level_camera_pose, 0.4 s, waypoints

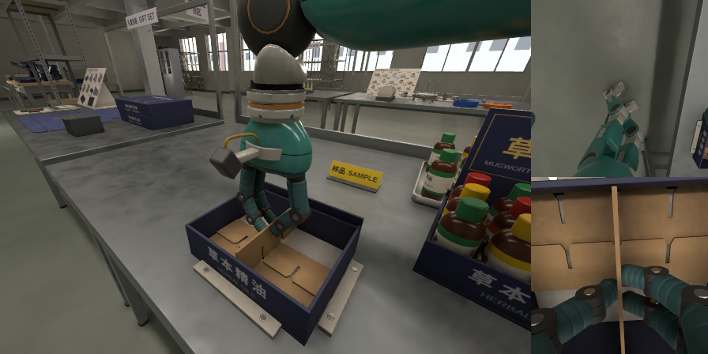R 10 192 234, -1 100 1, -78 -1 62, 0, tips 0 -7 144, 12 7 146, -12 7 146. L -459 -137 140, 0 100 0, 64 1 77, 126, tips 0 75 145, 12 -74 147, -12 -74 147. Base. Head 6 27. Camera 251, 0 45 89, 100 0 0
R502548308499600501422499562000t500500500i500500500m500500500 L385466285500600500564501577126t500500500i500500500m500500500 B500500500 E500500

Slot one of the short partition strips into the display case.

R503549308499600501422499562004t500496500i500504500m500504500
